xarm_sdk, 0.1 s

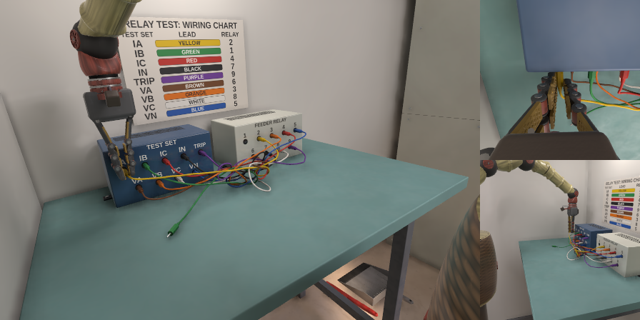R 770 208 109, -2 0 -100, -8 -100 0, 10. Base. Camera 138 338 309, 76 -56 -32, -61 -79 -7
arm.set_servo_cartesian([770.0, 207.9, 109.1, 179.9, 0.9, -4.5])
arm.set_gripper_position(66)
base.move(0.0, 0.0, 0.0)

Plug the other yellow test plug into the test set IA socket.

arm.set_servo_cartesian([777.2, 207.7, 110.5, 180.2, 0.3, -4.5])
arm.set_gripper_position(0)
